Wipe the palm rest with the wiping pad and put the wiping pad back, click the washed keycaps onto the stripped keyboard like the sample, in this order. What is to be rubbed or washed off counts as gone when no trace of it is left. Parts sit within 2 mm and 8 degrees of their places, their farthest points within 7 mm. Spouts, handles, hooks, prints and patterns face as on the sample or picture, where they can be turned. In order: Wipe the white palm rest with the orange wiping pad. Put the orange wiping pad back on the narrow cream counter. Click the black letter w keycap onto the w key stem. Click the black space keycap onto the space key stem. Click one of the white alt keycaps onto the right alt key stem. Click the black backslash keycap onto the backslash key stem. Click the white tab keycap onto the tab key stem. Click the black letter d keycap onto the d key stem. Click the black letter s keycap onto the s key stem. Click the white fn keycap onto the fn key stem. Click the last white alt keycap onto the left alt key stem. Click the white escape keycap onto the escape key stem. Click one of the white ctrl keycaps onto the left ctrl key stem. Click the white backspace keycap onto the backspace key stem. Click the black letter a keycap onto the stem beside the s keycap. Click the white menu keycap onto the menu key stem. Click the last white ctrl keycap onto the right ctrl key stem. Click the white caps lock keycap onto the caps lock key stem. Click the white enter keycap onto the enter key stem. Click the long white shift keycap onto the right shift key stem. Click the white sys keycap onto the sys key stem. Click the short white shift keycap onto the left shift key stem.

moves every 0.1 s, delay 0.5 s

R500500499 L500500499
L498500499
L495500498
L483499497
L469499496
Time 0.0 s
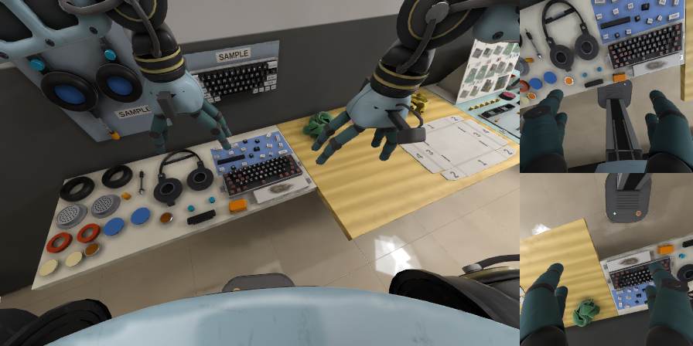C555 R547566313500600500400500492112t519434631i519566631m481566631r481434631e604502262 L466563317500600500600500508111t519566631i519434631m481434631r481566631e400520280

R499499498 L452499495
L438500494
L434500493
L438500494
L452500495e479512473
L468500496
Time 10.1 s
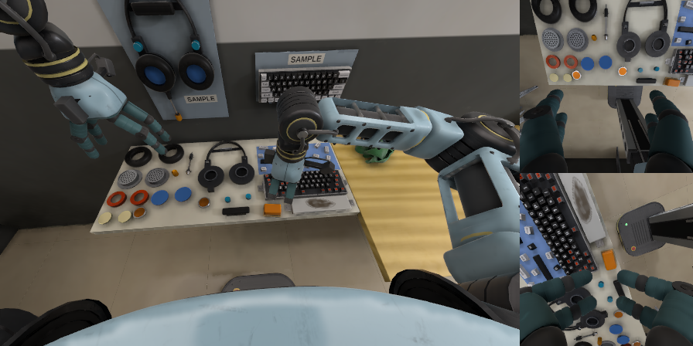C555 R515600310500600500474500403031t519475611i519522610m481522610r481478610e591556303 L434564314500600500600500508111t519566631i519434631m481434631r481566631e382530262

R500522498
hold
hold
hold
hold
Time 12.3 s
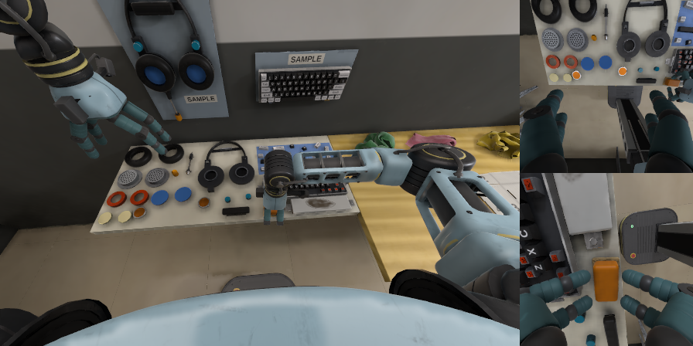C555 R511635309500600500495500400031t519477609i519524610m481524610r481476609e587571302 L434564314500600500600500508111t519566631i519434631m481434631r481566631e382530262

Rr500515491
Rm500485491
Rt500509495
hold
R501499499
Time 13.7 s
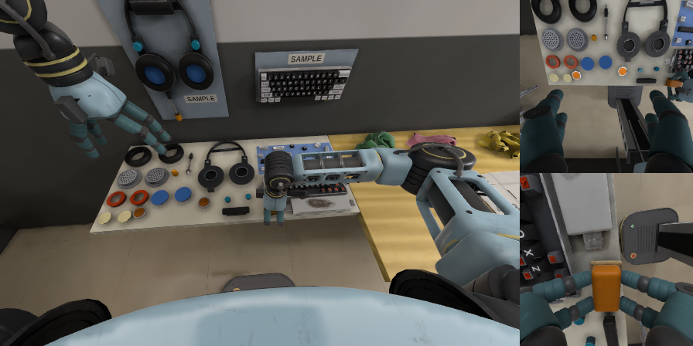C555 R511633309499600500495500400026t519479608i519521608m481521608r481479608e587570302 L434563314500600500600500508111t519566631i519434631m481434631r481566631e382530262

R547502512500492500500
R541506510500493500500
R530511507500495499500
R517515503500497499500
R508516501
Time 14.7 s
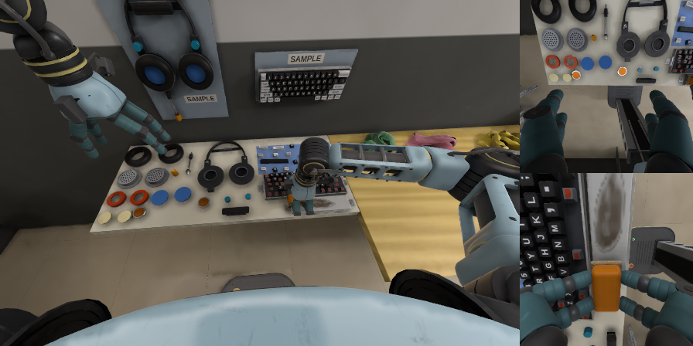C555 R530630315499600500507500400026t519479608i519521608m481521608r481479608e603564293 L434563315500600500600500508111t519566631i519434631m481434631r481566631e382530262

hold
hold
R501502499
R501504499
R504504499
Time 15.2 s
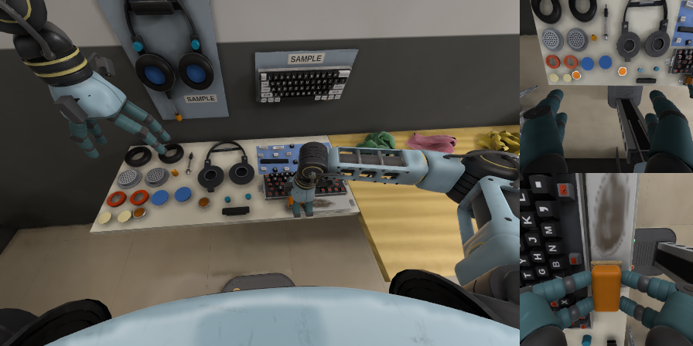C555 R531633315500600500508500400026t519479608i519521608m481521608r481479608e603565293 L434563314500600500600500508111t519566631i519434631m481434631r481566631e382530262

R507504500
R517504501
R528503502
R538503502
R544503502
R547503502
R549503503
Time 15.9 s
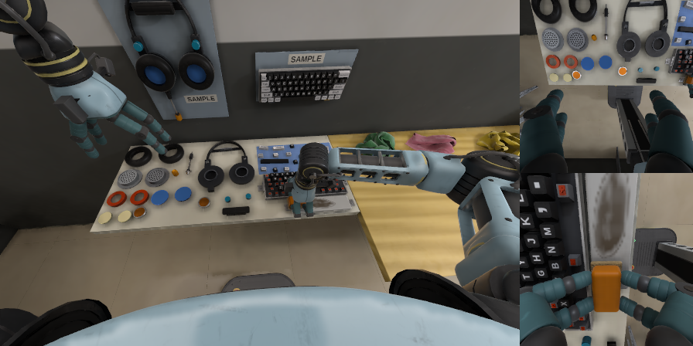C555 R532633315500600500508500400026t519479607i519521608m481521608r481479608e604565292 L434563315500600500600500508111t519566631i519434631m481434631r481566631e382530263

R549503503
R549503503
R546503502
R542503501
R532503498
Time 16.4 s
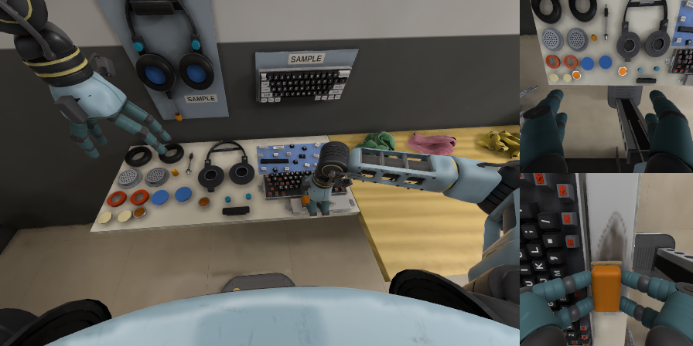C555 R547633316499600500508500400026t519479607i519521608m481521608r481479608e615562281 L434563315500600500600500508111t519566631i519434631m481434631r481566631e382530263

R521503495
R510503492
R500503490
R488502491
R476502492
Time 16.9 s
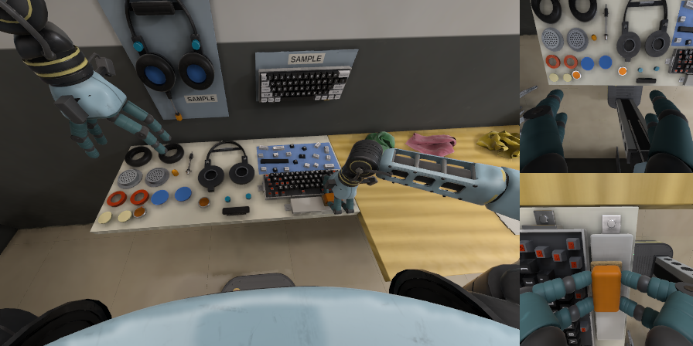C555 R564633318499600500508500400026t519479607i519521608m481521608r481479608e622558269 L434563315500600500600500508111t519566631i519434631m481434631r481566631e382530263

R465502494
R458502495
R454502495
R453502494
R452502494
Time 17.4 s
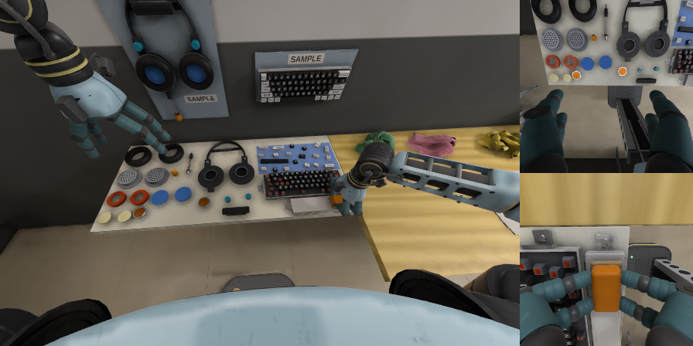C555 R566633315500600500508500400026t519479607i519521608m481521608r481479608e623557267 L434563315500600500600500508111t519566631i519434631m481434631r481566631e382530263

R453502494
R455502495
R460502496
R470502496
R480502497
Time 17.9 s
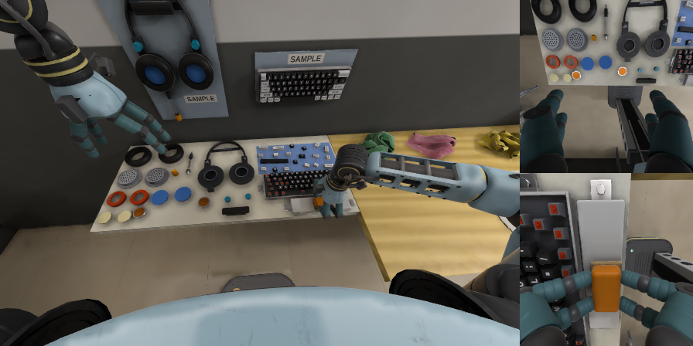C555 R549633313500600500508500400026t519479608i519521608m481521608r481479608e615563281 L434563315500600500600500508111t519566631i519434631m481434631r481566631e382530263

hold
hold
hold
hold
R499499499
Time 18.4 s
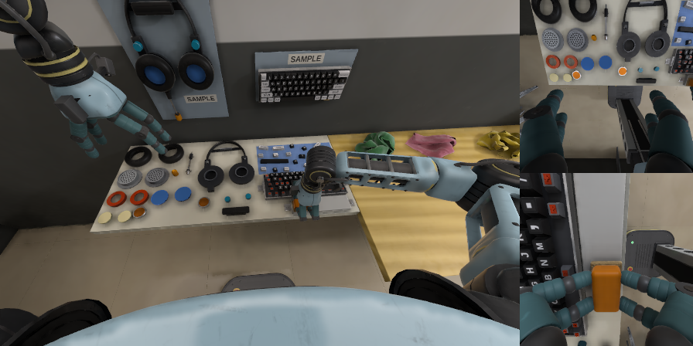C555 R533633312500600500508500400026t519479608i519521608m481521608r481479608e605568290 L434563315500600500600500508111t519566631i519434631m481434631r481566631e382530263

R499495499
R499488499
R496481499
R486481497500502500500
R474486495500504500500
R460492494500507499500
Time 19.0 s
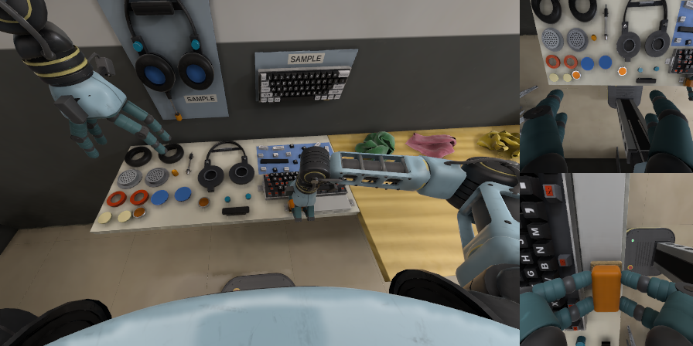C555 R531633312500600500508500400026t519479608i519521608m481521608r481479608e604568291 L434563315500600500600500508111t519566631i519434631m481434631r481566631e382530263

R452496494500508499500
R455500494500508500500
R465503494500506500500
R479510495500504501500
R490517497
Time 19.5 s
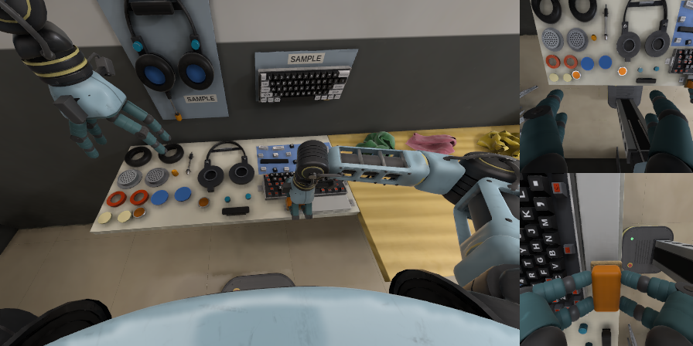C555 R526627311500600500505500400026t519479608i519521608m481521608r481479608e599568296 L434563315500600500600500508111t519566631i519434631m481434631r481566631e382529263

R497524498
R500526499
R501522499
R501515499t500507496i500489494m500489494r500511493
Rt500502499i500496498m500496498r500504498
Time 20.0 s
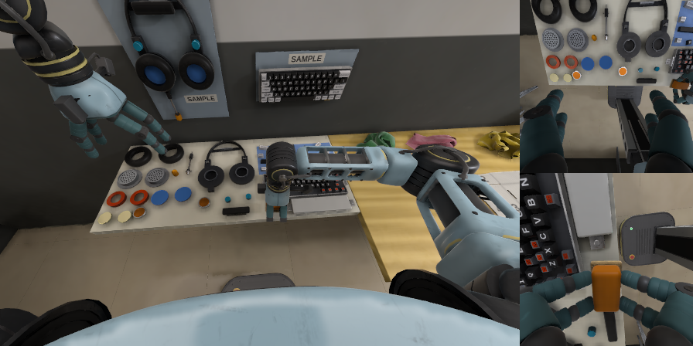C555 R512628309501600500496500400026t519479608i519521608m481521608r481479608e588571301 L434563314500600500600500508111t519566631i519434631m481434631r481566631e383529262

Rt500499500i500501500m500501500r500499500
Rt500498501i500502501m500503501r500498501
Ri500502500
Rt500499500i500501500m500501500
Rr500499500
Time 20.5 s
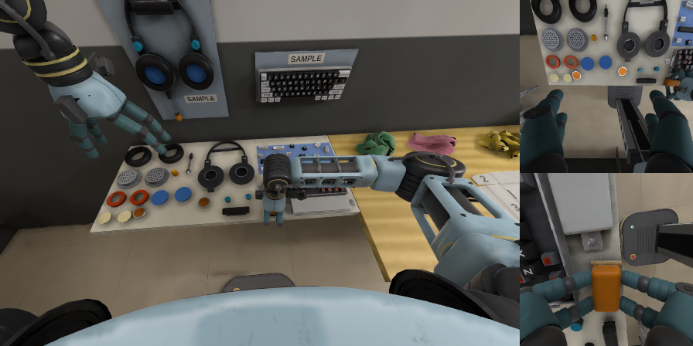C555 R511637309500600499496499400026t519479608i519521608m481521608r481479608e586575300 L434563314500600500600500508111t519566631i519434631m481434631r481566631e382530262

hold
hold
R500496499
R500490500e499493503
R500479500
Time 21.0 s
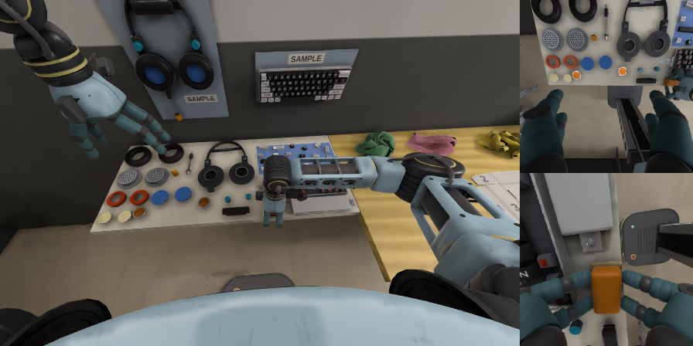C555 R511638309500600500496500400031t519476608i519524608m481524608r481476608e586575300 L434563314500600500600500508111t519566631i519434631m481434631r481566631e382530262

R501470501t500505501i500495501m500495501r500505501
R505470508500499502500
R509474519501498504500
R516483537500496507500
R522490553500494511500t500504498i500494497m500494497r500507497
R527495565500493513500t500502500i500497500m500497500r500503500
R530497571500492515500t500504498i500494497m500494497r500506497
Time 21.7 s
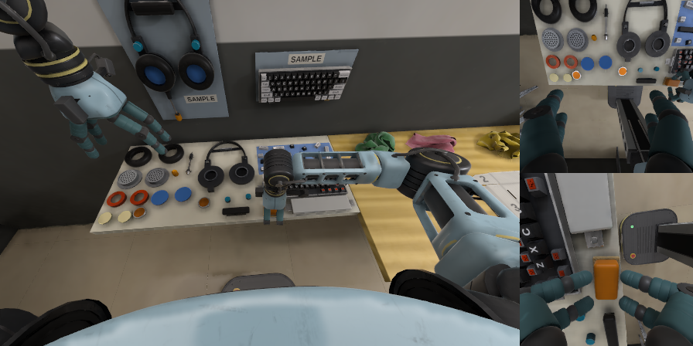C555 R511631309500600500495500400027t519479609i519522609m481522609r481478609e587572301 L434564314500600500600500508111t519566631i519434631m481434631r481566631e382530262

R532497574500492515500t500500501i500500501m500500501r500500501
R532497574500493516500r500499501
R530501569500493515500
R526507561501494513500
R519515544501496509500
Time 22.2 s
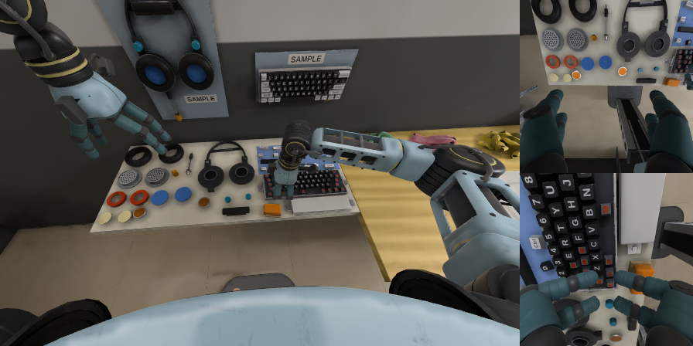C555 R518625331485599498504499400016t519484608i519516608m481516608r481485608e595568298 L434564314500600500600500508111t519566631i519434631m481434631r481566631e382530262

R513520528501498506500
R507519513
R503514505
R501508501501500500500
R500504499
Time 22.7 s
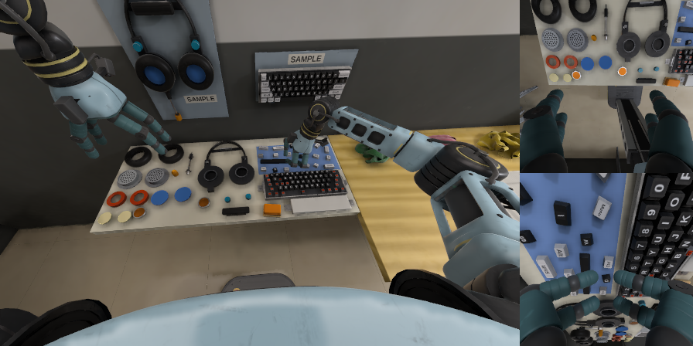C555 R529627357467594494514499401016t519484609i519516609m481516609r481484609e593569299 L434564314500600500600500508111t519566631i519434631m481434631r481566631e382530262

hold
hold
hold
hold
R500501499
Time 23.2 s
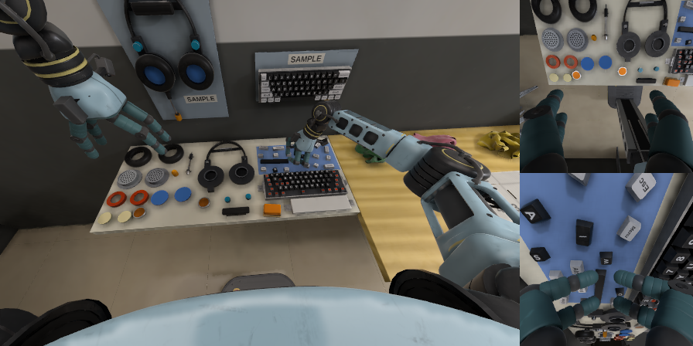C555 R531632361464593495514500401016t519484609i519516609m481516609r481484609e591571299 L434563314500600500600500508111t519566631i519434631m481434631r481566631e382530262

R500503499
R500505499
R501506499
R501506499
R501506499
R500507499
R500507499
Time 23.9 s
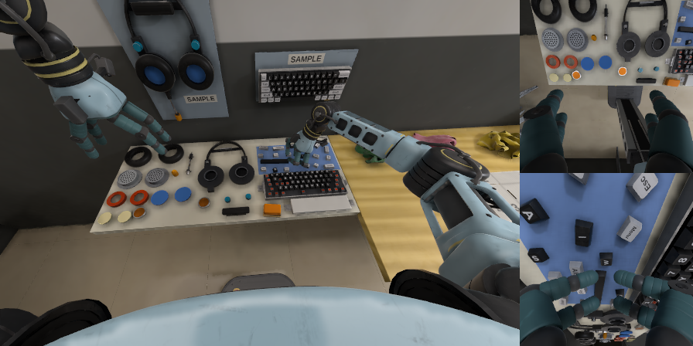C555 R531633361464593495514500401016t519484609i519516609m481516609r481484609e591571299 L434564314500600500600500508111t519566631i519434631m481434631r481566631e382530262

R500507499
R501507498
R501507498
R501507499
R500507499
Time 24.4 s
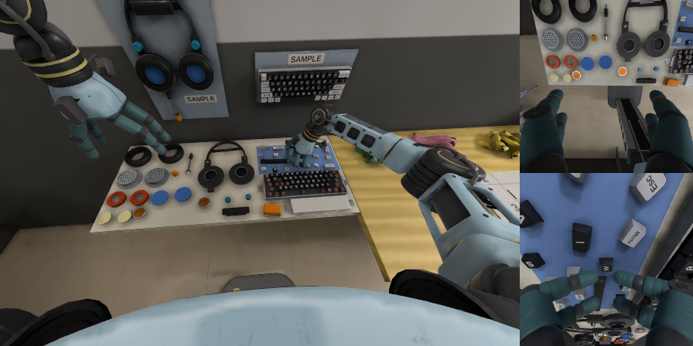C555 R531636361464593495515500401016t519484609i519516609m481516609r481484609e590573299 L434564314500600500600500508111t519566631i519434631m481434631r481566631e382530262

R500499499
hold
Ri500501501
Rt500499501i500501501
hold
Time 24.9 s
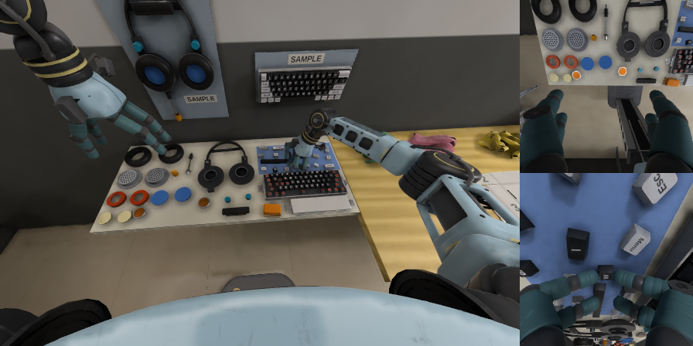C555 R531638361464593495514500401016t519484608i519516608m481516609r481484609e590574299 L434564314500600500600500508111t519566631i519434631m481434631r481566631e382530262

Rt500499501
hold
R501497499500499500500t500502499i500497499m500498499r500503499
R501494499
hold
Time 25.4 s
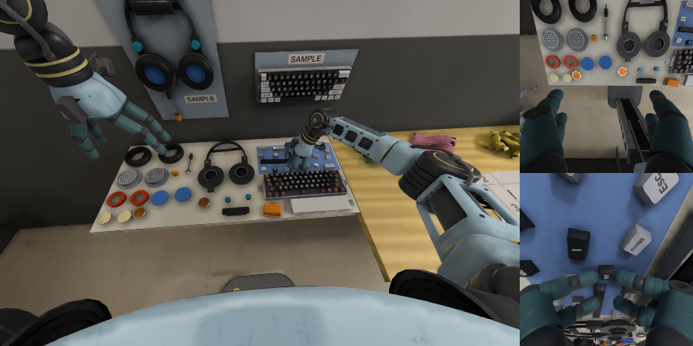C555 R531638361465593495514500401017t519484609i519516609m481516609r481484609e590573299 L434564314500600500600500508111t519566631i519434631m481434631r481566631e382530262

Ri500498499m500498499
R500498498t500504501i500496501m500496501r500504501
Ri500496501r500504501
Rt500504501i500496501m500496501r500504501
Rt500505500i500495500m500496500r500505500
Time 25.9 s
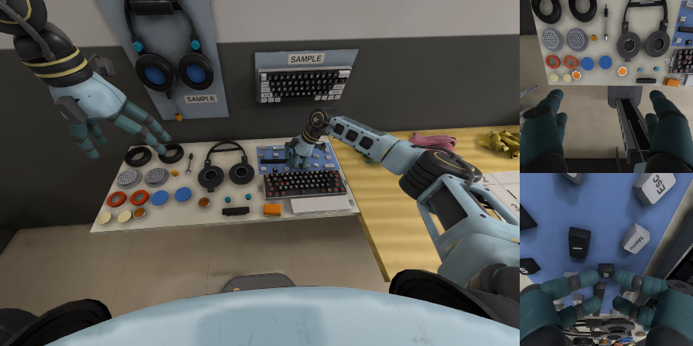C555 R531637361465593495515500401014t519485608i519515608m481515608r481486608e590573299 L434564314500600500600500508111t519566631i519434631m481434631r481566631e382530262

Rt500501500i500500501m500495500r500505500
R500498499r500505500
R500497499t500500499i500500499m500496500
R500492499t500503498i500496497m500499498r500501498
R501486499t500504498i500494497m500497497r500503497
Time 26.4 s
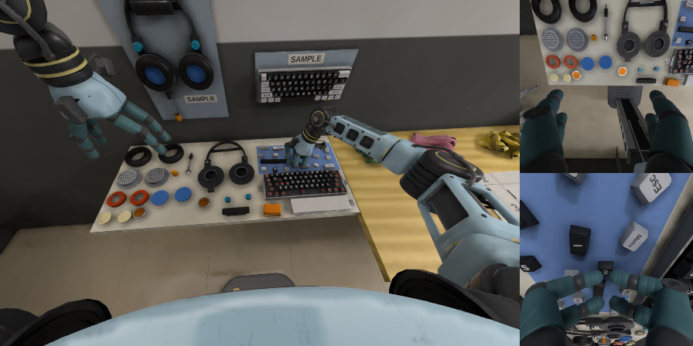C555 R531637361465593495515500401005t519489610i519510609m481510609r481491609e590573299 L434564314500600500600500508111t519566631i519434631m481434631r481566631e382530262

R501485499i500495497m500498497r500502497
R500488499t500501499i500498498m500501499r500498499
R500492499t500498500i500501499m500505501r500495501
R500496499t500499500r500495501
R500499499t500496500i500504500m500506501r500494501
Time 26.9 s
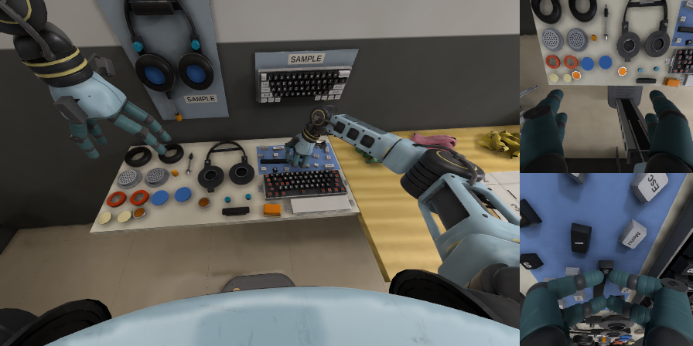C555 R531635361465593495515500401005t519490609i519511610m481507608r481494609e591572299 L434564314500600500600500508111t519566631i519434631m481434631r481566631e382530262

R500501499i500503500
Rr500497500
R500501499
hold
hold
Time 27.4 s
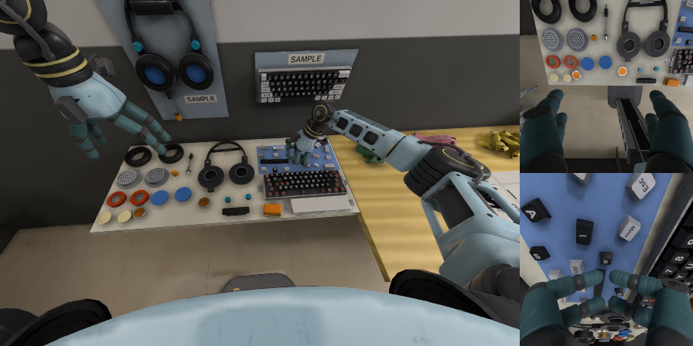C555 R531632361465593495515500401007t519488609i519512609m481511609r481489609e591571299 L434564314500600500600500508111t519566631i519434631m481434631r481566631e382530262

hold
R500504499500501500500
R500509499
R501512499
R501512499
R501508499
hold
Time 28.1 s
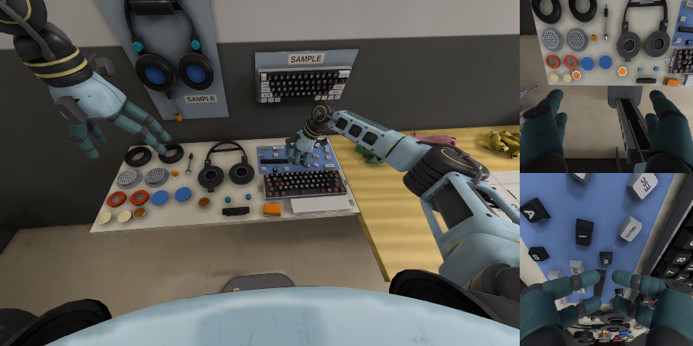C555 R531632361465593495515500401012t519486609i519514609m481514609r481486609e591571299 L434564314500600500600500508111t519566631i519434631m481434631r481566631e382530262

hold
Rt500505500i500495500m500495500r500505500
hold
Rt500505500i500495500m500495500r500505500
Rt500505500i500495500m500495500r500505500
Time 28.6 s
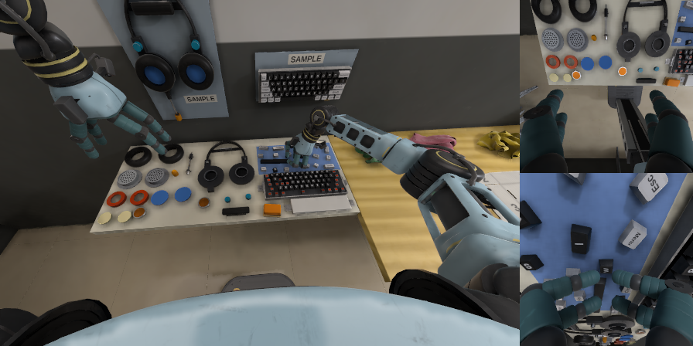C555 R531636361465593495515500401012t519486609i519514609m481514609r481486609e590573299 L434564314500600500600500508111t519566631i519434631m481434631r481566631e382530262

Rt500500499i500500499m500495500r500505500
Rt500501499i500498499m500499500r500501500
Rt500503497i500496496m500499498r500502498
Rt500504498i500495497m500498497r500503497
Rr500503497
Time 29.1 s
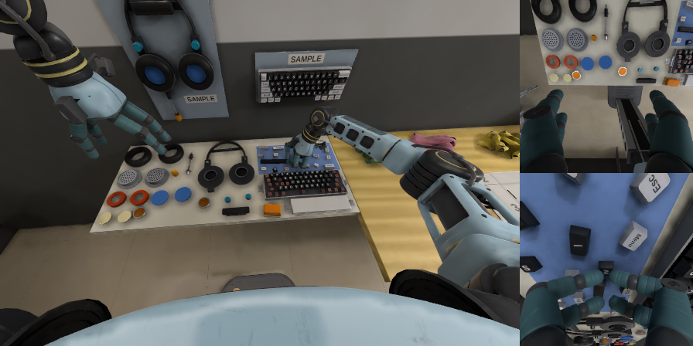C555 R531636361465593495514500401005t519490610i519511610m481509609r481491609e590573299 L434564314500600500600500508111t519566631i519434631m481434631r481566631e382530262

Ri500494497
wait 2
R500498499
R500495499
R500490499
R500487499
R501489499
hold
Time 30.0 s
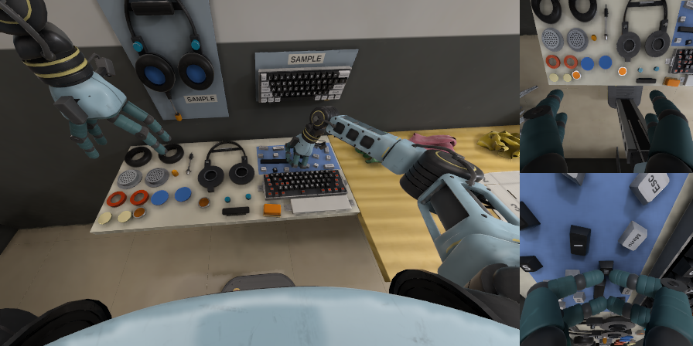C555 R531636361465593495514500401005t519490610i519511610m481507608r481494608e590573299 L434564314500600500600500508111t519566631i519434631m481434631r481566631e382530262

hold
hold
hold
R497496496
R494492491500501500500
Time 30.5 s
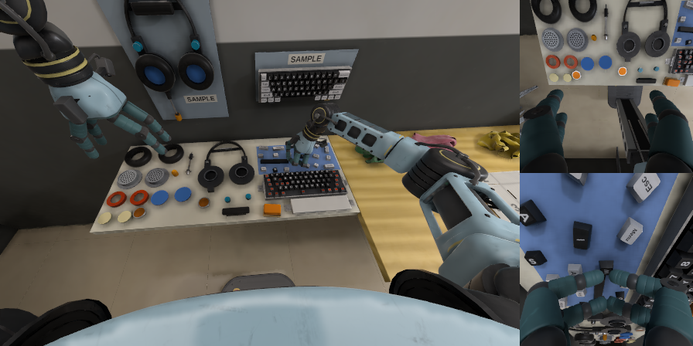C555 R531633361465593495514500401005t519490610i519511610m481507608r481494608e591571299 L434564314500600500600500508111t519566631i519434631m481434631r481566631e382530262

R485487479500502500500
R475484466500503500500
R466486453500504500500
R461491446500505501500
R465497450499504501500
R472500460499503501500
